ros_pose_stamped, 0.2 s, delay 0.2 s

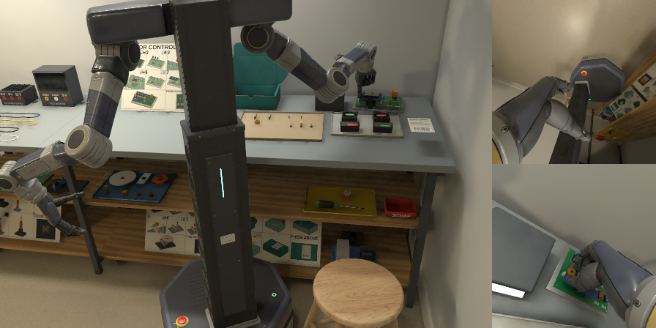R 297 -728 865, 2 0 -100, 80 -59 2, 7, tips 14 31 125, 17 61 126, 6 45 70, -10 41 63, -22 40 57. L 25 425 748, 26 -89 -38, 48 -23 85, 96, tips 15 12 123, 21 -106 124, 4 -106 125, -13 -107 122, -28 -104 102. Base. Camera -1228 220 1545, 83 -24 -50, -30 -95 -6
right_pose: {position: {x: 0.2966, y: -0.7279, z: 0.8648}, orientation: {x: 0.893, y: 0.450, z: 0.008, w: 0.005}}
right_gripper: {position: 0.0070}
right_thumb: {thumb_x: 0.0141, thumb_y: 0.0309, thumb_z: 0.1253}
right_index: {index_x: 0.0171, index_y: 0.0610, index_z: 0.1258}
right_middle: {middle_x: 0.0063, middle_y: 0.0447, middle_z: 0.0696}
right_ring: {ring_x: -0.0096, ring_y: 0.0408, ring_z: 0.0627}
right_little: {little_x: -0.0216, little_y: 0.0403, little_z: 0.0569}
left_pose: {position: {x: 0.0254, y: 0.4249, z: 0.7483}, orientation: {x: 0.783, y: 0.281, z: -0.033, w: 0.555}}
left_gripper: {position: 0.0960}
left_thumb: {thumb_x: 0.0150, thumb_y: 0.0120, thumb_z: 0.1231}
left_index: {index_x: 0.0211, index_y: -0.1057, index_z: 0.1242}
left_middle: {middle_x: 0.0040, middle_y: -0.1062, middle_z: 0.1253}
left_ring: {ring_x: -0.0125, ring_y: -0.1069, ring_z: 0.1215}
left_little: {little_x: -0.0281, little_y: -0.1044, little_z: 0.1022}
base: {forward: 0.0000, left: 0.0000, turn_left: 0.000}

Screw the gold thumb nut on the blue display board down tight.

right_pose: {position: {x: 0.2964, y: -0.7278, z: 0.8648}, orientation: {x: 0.893, y: 0.450, z: 0.008, w: 0.005}}
right_gripper: {position: 0.0136}
right_thumb: {thumb_x: 0.0158, thumb_y: 0.0265, thumb_z: 0.1243}
right_index: {index_x: 0.0146, index_y: 0.0662, index_z: 0.1258}
right_middle: {middle_x: 0.0063, middle_y: 0.0446, middle_z: 0.0687}
right_ring: {ring_x: -0.0096, ring_y: 0.0408, ring_z: 0.0628}
right_little: {little_x: -0.0214, little_y: 0.0403, little_z: 0.0569}
left_pose: {position: {x: 0.0252, y: 0.4251, z: 0.7482}, orientation: {x: 0.783, y: 0.281, z: -0.033, w: 0.555}}
base: {forward: 0.0000, left: 0.0001, turn_left: 0.000}
